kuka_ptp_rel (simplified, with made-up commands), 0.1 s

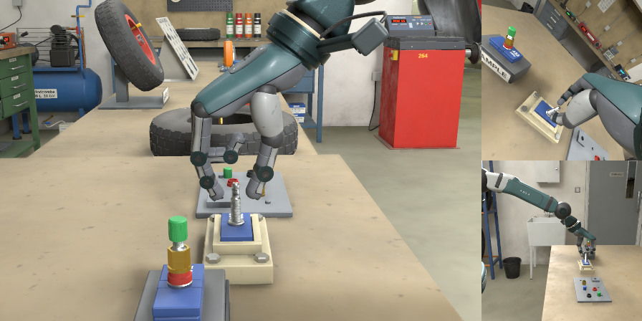R joints 16 16 100 27 0, 621 -148 75, 1 0 -100, 96 -28 0, 10, tips 15 29 124, 16 65 125, 6 44 74. Torso joints 486. Camera 787 335 240, -32 -91 -26, -94 34 -1

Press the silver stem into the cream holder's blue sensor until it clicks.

PTP_REL {A1 0.00, A2 0.11, A3 0.21, A4 -0.32, A5 0.00}
GRIP(10.4)
